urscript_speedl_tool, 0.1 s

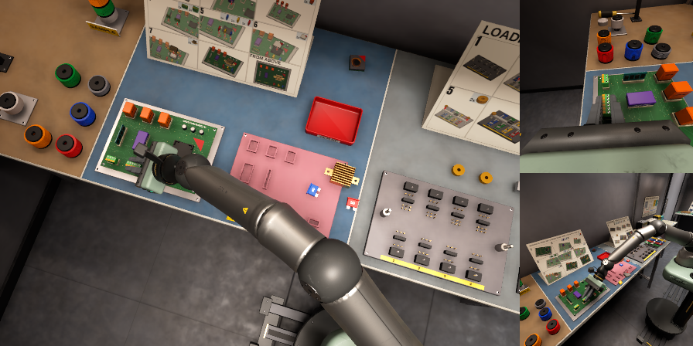R -304 1000 274, -76 61 24, 29 0 96, 13. Base. Camera 1048, 0 97 25, 100 0 0

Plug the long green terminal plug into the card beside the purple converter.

speedl(in_tool([-0.031, 0.005, 0.025, 0.00, 0.00, 0.00]), a=5)
rq_move(255)
set_base([0.000, 0.000, 0.00])
